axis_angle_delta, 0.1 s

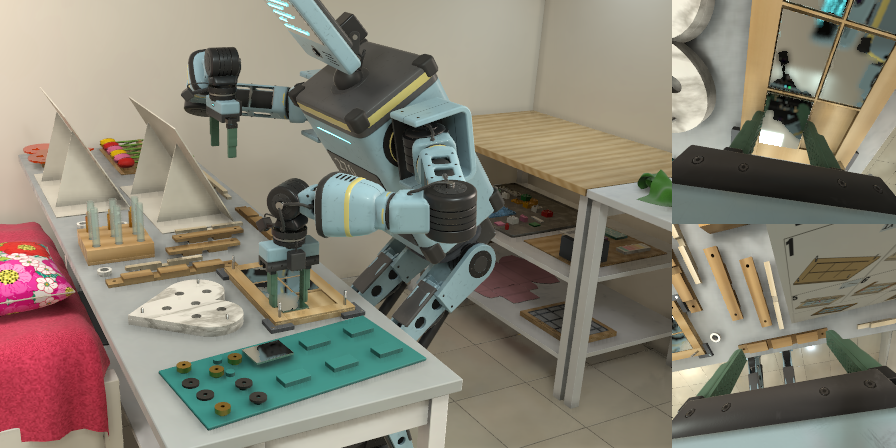R 397 -171 213, 0 0 -100, 0 -100 0, 110. L 447 335 28, 0 0 -100, -100 1 0, 55. Base. Camera 1070 1692 727, -44 -83 -34, -89 46 3

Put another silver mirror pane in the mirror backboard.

left position: 0.0 0.0 0.0; gripper: 7.0
base: 0.0 0.0 0.0
